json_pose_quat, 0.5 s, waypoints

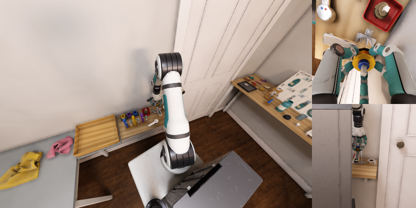R 552 -198 116, 0 0 -100, 74 -67 0, 48, tips 0 -31 147, 30 -10 147, 19 25 147, -19 26 147, -31 -10 147. Camera 7 145 900, 53 -33 -78, -53 -85 0
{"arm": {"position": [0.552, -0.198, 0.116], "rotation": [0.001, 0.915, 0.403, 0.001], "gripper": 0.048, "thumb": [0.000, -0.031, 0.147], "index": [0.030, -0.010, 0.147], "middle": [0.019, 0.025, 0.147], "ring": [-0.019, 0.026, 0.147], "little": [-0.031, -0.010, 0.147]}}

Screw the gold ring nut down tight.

{"arm": {"position": [0.552, -0.198, 0.115], "rotation": [0.000, 0.998, 0.064, -0.001], "gripper": 0.028, "thumb": [0.000, 0.004, 0.124], "index": [-0.014, 0.005, 0.113], "middle": [-0.010, -0.013, 0.111], "ring": [0.008, -0.012, 0.112], "little": [0.015, 0.002, 0.112]}}
